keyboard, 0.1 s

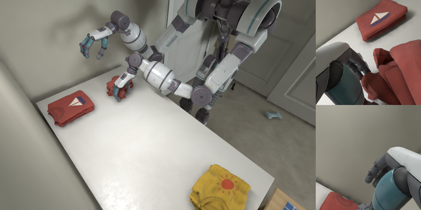R -332 518 844, -37 87 -34, -63 -50 -59, 51, tips 21 22 153, 30 93 154, 6 94 155. L -195 803 846, -1 100 0, 70 0 71, 66, tips 21 -15 153, 30 -101 155, 6 -101 154. Base. Camera 841, 4 73 68, 100 -5 0

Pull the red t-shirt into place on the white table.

L> f4
